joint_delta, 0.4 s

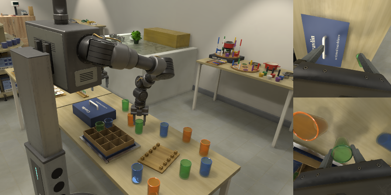R joints 73 14 -121 88 -54 -15 -55, 449 -138 872, 0 0 -100, 63 -78 0, 53. L joints 90 37 -123 108 -59 -9 -122, 460 282 995, 0 0 -100, 98 -18 0, 110. Torso joints 934. Base. Camera -519 -1025 1654, 69 59 -41, 67 -74 4

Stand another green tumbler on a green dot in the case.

R550494519651433470642494 L500501500501500499500500 B500500500
